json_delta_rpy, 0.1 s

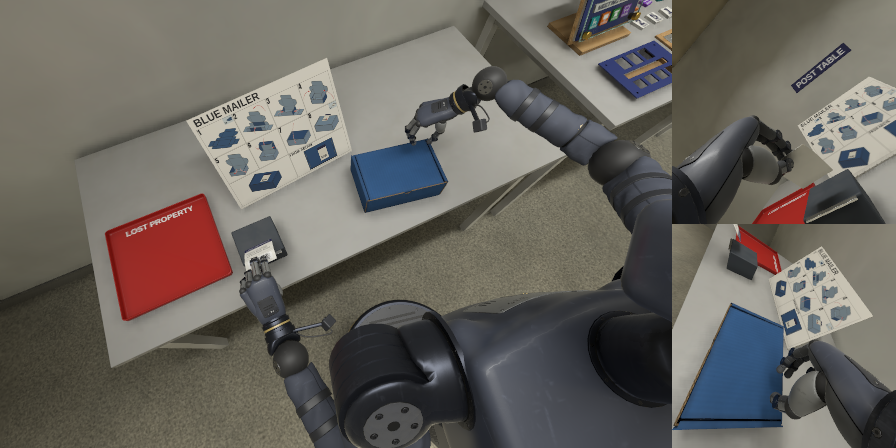R 610 -99 157, 0 0 -100, 31 95 0, 30, tips 15 25 124, 24 69 125, 6 69 125, -10 40 66, -21 40 59. L 338 397 186, 84 20 -50, -49 -11 -87, 0, tips 15 -41 124, 24 -52 125, 6 -52 125, -10 -42 56, -22 -42 51. Base. Camera 116 264 880, 37 -8 -92, -22 -98 -1

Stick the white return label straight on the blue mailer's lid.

{}
